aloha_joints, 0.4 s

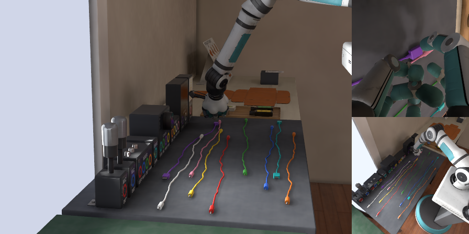R joints 24 71 80 98 -33 22, 620 -391 34, 10 -63 -77, -90 -38 20, 27, tips 0 11 128, 35 -11 146, 22 30 146, 14 -9 107, 21 8 83. Torso joints 813. Base. Camera 361 1780 519, 19 -96 -21, -98 -19 0
[0.411, 1.234, 1.388, 1.718, -0.576, 0.389, 0.17, 0.000, 0.011, 0.128, 0.035, -0.011, 0.146, 0.022, 0.030, 0.146, 0.014, -0.009, 0.107, 0.021, 0.008, 0.083, 0.813, 0.000, 0.000, 0.000]

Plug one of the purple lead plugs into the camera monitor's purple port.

[0.406, 1.331, 1.262, 1.841, -0.647, 0.365, 0.26, 0.000, 0.028, 0.100, 0.035, -0.012, 0.146, 0.022, 0.030, 0.146, 0.012, -0.017, 0.094, 0.020, 0.006, 0.093, 0.813, 0.000, 0.000, 0.000]
